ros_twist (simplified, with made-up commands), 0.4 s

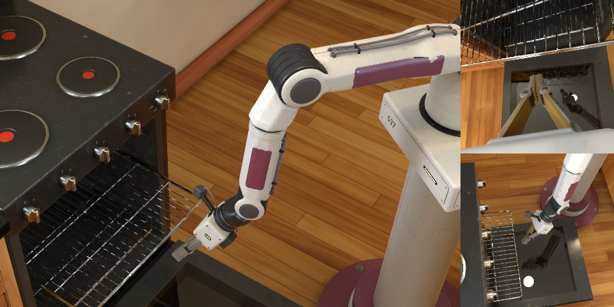R 636 -89 277, 53 -26 -81, -68 -70 -22, 0. Camera 938 1030 1750, -25 -67 -70, -95 33 3

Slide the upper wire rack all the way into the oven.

twist: {linear: {x: 0.057, y: -0.074, z: -0.009}, angular: {x: -0.03, y: -0.07, z: 0.03}}
gripper: {position: 0.000}
